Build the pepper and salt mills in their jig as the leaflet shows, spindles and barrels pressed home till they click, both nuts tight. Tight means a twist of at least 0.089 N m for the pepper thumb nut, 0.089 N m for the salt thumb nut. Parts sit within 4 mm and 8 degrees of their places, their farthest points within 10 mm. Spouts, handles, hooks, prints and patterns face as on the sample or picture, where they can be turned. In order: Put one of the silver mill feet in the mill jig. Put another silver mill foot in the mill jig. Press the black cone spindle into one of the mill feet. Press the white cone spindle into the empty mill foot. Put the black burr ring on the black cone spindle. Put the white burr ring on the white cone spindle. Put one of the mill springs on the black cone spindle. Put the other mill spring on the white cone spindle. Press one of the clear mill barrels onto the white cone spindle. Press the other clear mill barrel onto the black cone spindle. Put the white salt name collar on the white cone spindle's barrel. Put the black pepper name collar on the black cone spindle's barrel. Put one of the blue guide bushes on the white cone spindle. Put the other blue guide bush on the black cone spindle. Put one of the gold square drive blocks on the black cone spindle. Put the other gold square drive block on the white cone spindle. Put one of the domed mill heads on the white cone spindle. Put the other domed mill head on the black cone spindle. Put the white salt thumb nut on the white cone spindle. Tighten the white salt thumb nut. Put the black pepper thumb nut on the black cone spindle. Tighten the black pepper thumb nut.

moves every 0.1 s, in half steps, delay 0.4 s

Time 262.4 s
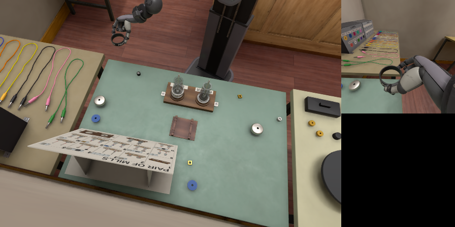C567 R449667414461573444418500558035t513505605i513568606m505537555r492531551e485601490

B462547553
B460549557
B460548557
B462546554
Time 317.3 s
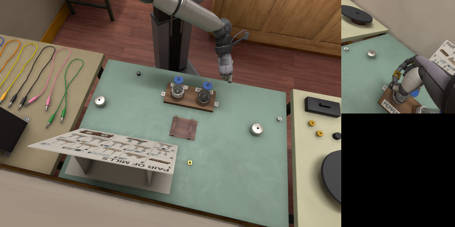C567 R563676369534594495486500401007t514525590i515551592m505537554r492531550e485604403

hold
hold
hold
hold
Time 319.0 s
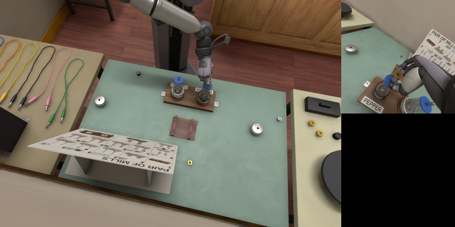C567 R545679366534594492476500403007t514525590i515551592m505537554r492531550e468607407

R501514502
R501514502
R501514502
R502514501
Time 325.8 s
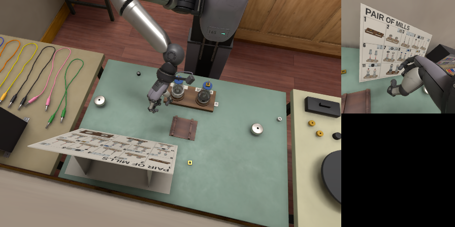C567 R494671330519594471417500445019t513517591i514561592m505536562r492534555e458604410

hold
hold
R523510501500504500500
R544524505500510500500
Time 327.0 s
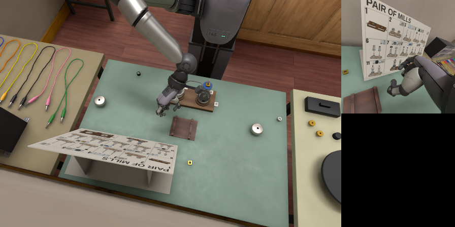C567 R505680329515594469410500457019t513517591i514561592m505536562r492534555e468603393

R561572403500528500500
R538574396500528500500
R514578398498524499500
R497580407498522499500
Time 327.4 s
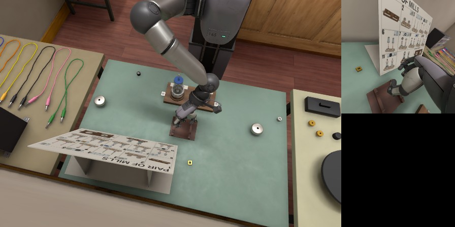C567 R520693320509594467404500473019t513517591i514561592m505536562r492534555e487610373

R487570427498516499500
R487554448498512499500
R488530471
R493514488
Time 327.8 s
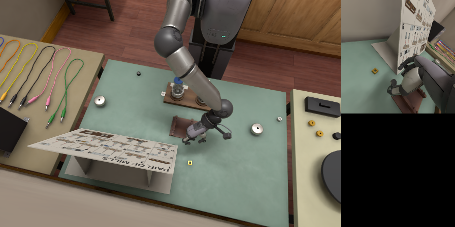C567 R528705305504594467401500489019t513517591i514561592m505536562r492534555e503625364

hold
hold
R500498500
hold
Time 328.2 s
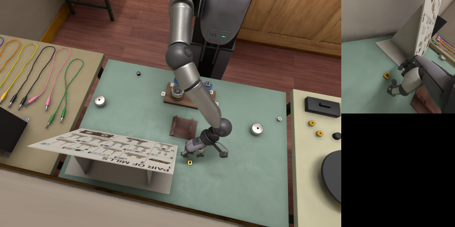C567 R527715294501594466400500497019t513517591i514561592m505536562r492534555e511637362

R499506498500502500500
R496524493500506500500
R495540488500508500500
R496548486
R498544487499504502500
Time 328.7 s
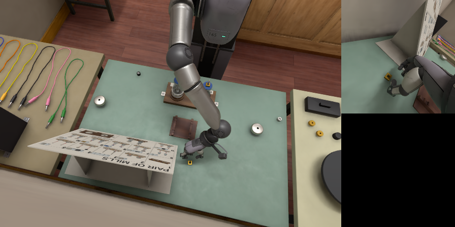C567 R526716294501594466400500497019t513517591i514561592m505536562r492534555e511637362

R499536489
R500524492
hold
hold
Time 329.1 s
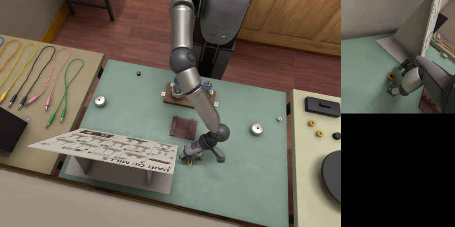C567 R525721292500594466400500500019t513517591i514561592m505536562r492534555e514643362

hold
hold
hold
hold
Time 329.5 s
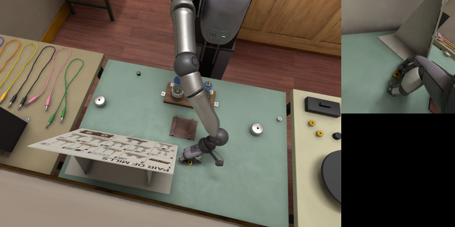C567 R525726290499594466400499501019t513517591i514561592m505536562r492534555e518648362

R499500502
R499500504
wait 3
Rt501504500i501495500
Rt501505500
Ri500495500
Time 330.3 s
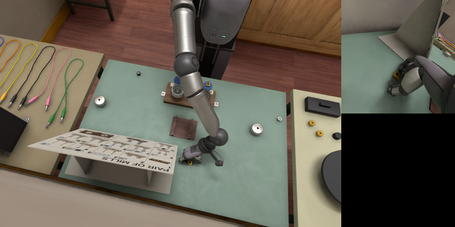C567 R525726290499594466400499501019t514517591i514561592m505536562r492534555e517648362

Rt500503500i500495500
Ri500495500
Rt500502500i501495500
Rt500503500i501495500
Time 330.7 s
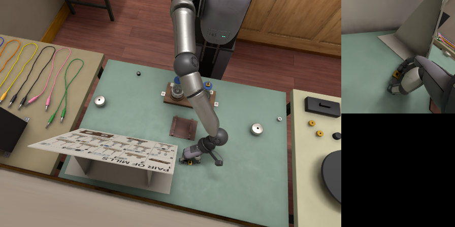C567 R525726291499594466400499501014t514520591i515557592m505536562r492534555e517648362

Rt500504500i501494500
Rt500501499i500498499
Rt500504498i500496497m500500498r500500499
Rt501507496i501493495m500500497r500500497
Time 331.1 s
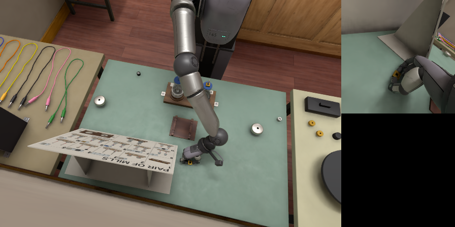C567 R525726291499594466400499501009t514523591i515552592m505536562r492534555e517648362

R502498501
Rt500506498i501493497m500500497
Rt500503499i501495498m500500497r500500498
Rr500500498
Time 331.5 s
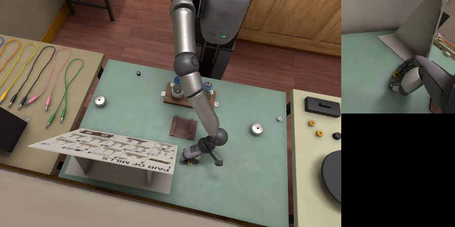C567 R525726291499594466400499501007t514524590i515550592m505536561r492534555e517648362

Rm500500497r500500498
Rr500501498
hold
hold
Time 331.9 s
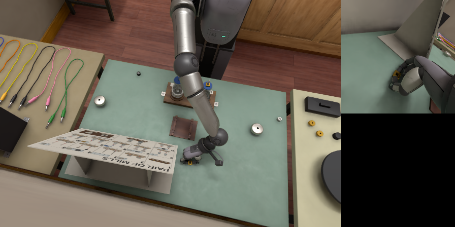C567 R525726290499594466400499501006t515525590i515550592m505537558r492534551e517648362

Rm500501500r500498500
hold
hold
Rr500498500
Rr500498501
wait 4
R502474501
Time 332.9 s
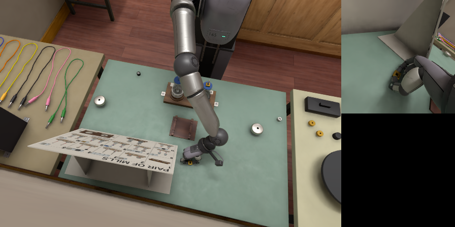C567 R525726290499594466400499501007t515525591i515550592m505537555r492531550e517648362

R506450502500496500500
R516424501500486500500
R527412500500474500500
R535406502500462500500
R536402507500456500500
R532404512500454500500
R526408516500452500500
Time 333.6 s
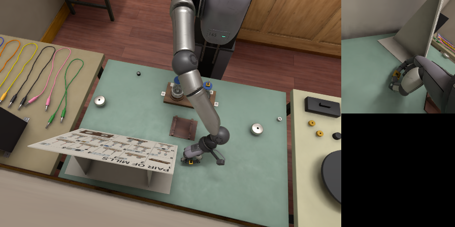C567 R526721290500594466400499499007t515525591i515550592m505537555r492531550e515643362

R521412521500452500500e443426522
R517416526500452500500
R513418531500452500500
R510420535500452500500
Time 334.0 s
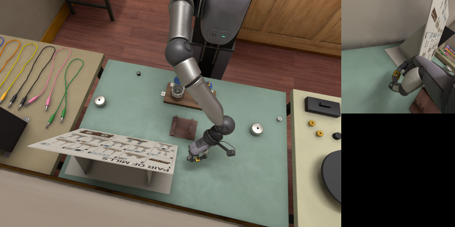C567 R531706291507594466403499477007t515525591i515550592m505537555r492531550e509629362

R506424542500452500500
R503430545500452500500
R500436548500454500500
R499444550502458501500
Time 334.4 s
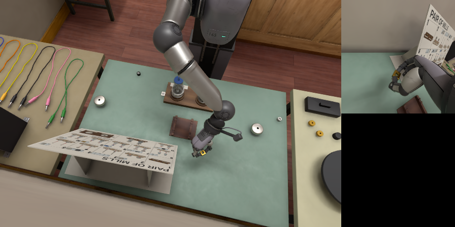C567 R534692294516594469412499452007t515525591i515550592m505537555r492531550e500617366

R497456543502466501500
R498470535500474500500
R500482521
hold
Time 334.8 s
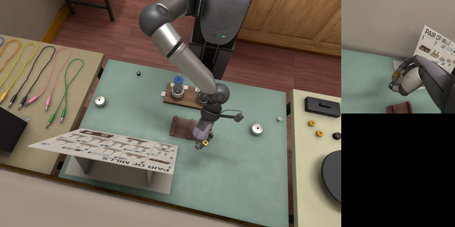C567 R535681301523594474428499431007t515525591i515550592m505537555r492531550e490608373

hold
hold
B499499500
B493495500
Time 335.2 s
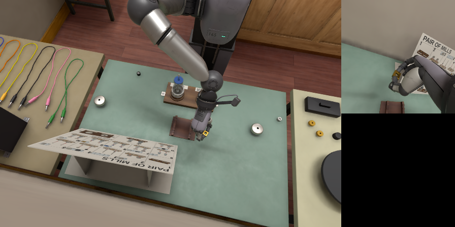C567 R534675307527594479440499420007t515525591i515550592m505537555r492531550e483604379

B482488501
B470479501
B460472501
B453467501
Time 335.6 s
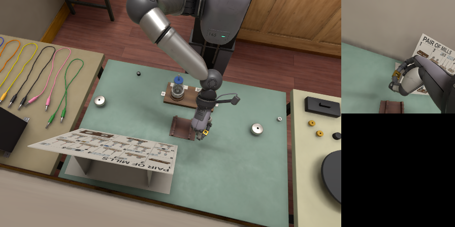C567 R534675308527594479441499419007t515525591i515550592m505537555r492531550e482604380

B450465502
B452466502
B457470502
B466477501
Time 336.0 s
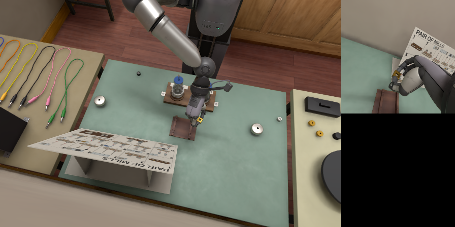C567 R529675323527594479441499419007t515525591i515550592m505537555r492531550e478604392

B478485500
hold
hold
hold
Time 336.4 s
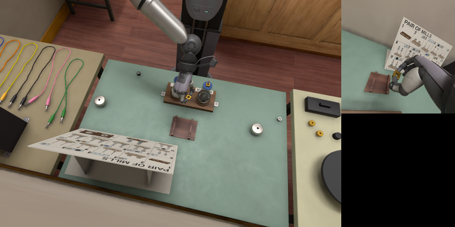C567 R520674345528594479441499419007t515525591i515550592m505537555r492531550e469604414

hold
R498496506
hold
hold
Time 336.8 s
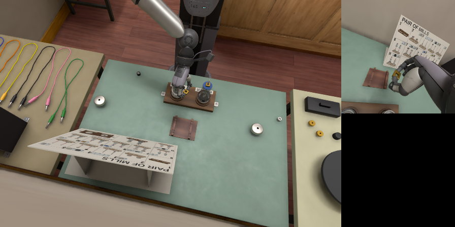C567 R519675348527594479441499419007t515525591i515550592m505537555r492531550e466604420

hold
R500492515500490500500
R496484534500480500500
R488478559500468500500
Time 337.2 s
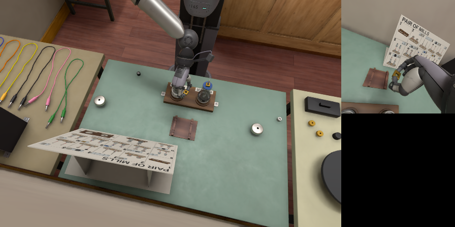C567 R519675349527594479441499419007t515525591i515550592m505537555r492531550e466604420

R484480581502458501500
R480492594502454501500
R478504600502452501500
R483514589500460500500
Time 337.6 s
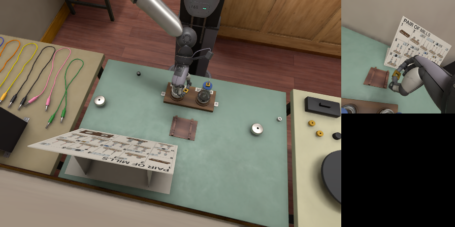C567 R518674351529594481446499416007t515525591i515550592m505537555r492531550e464603422

R487518571501470498500
R495514544500482500500
hold
R502502507502496501500
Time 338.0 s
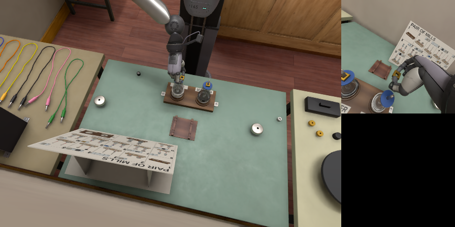C567 R515673366532594489468499405007t515525591i515550592m505537555r492531550e453602433

hold
hold
hold
hold
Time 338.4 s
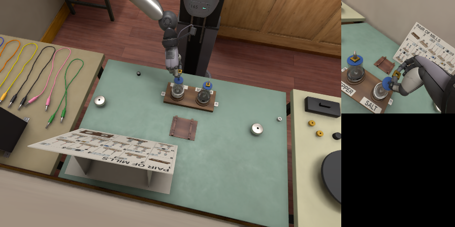C567 R513675373533594492479499402007t515525591i515550592m505537555r492531550e447605440

hold
hold
R502500499
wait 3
R504500499
R504504499500502500500
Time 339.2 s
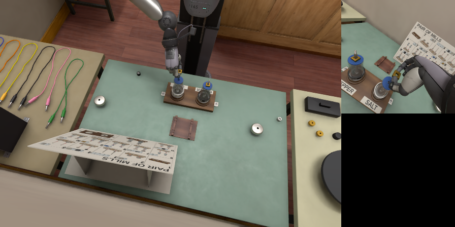C567 R513675373533594493479500402007t515525591i515550592m505537555r492531550e447604440

R502508499500504500500
R502512501
R502514501500504500500
R502514501500504500500
R502514501
R502514501
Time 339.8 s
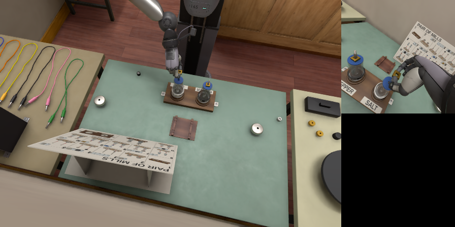C567 R513675373533594493478500402007t515525591i515550592m505537555r492531550e447605439

R502514501
R502516501e498514493
R502516501e498514493
R502516501e498514493
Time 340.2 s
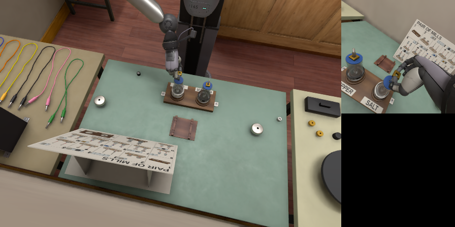C567 R513678373534594492476500403007t515525591i515550592m505537555r492531550e447606438

R502514501e500514492
R504514501
R504514501
R502514499
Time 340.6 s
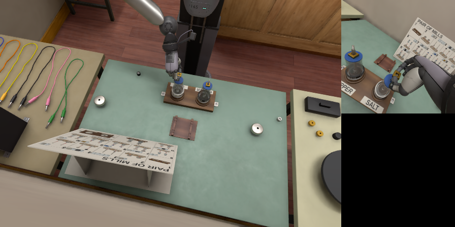C567 R513680373533594492476500403007t515525590i515550592m505537555r492531550e447608437

R502516499
R502516499
R504516499
R504516499
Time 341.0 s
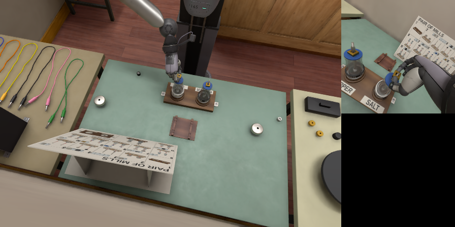C567 R513683373533594492476500403007t515525590i515550592m505537555r492531550e447609436

R502498499
hold
hold
hold
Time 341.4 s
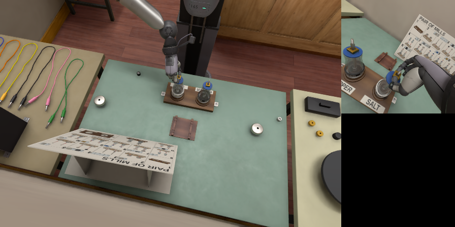C567 R513685373534594492476500403007t515525590i515550592m505537555r492531550e447611435

hold
hold
R504492499
R504488499
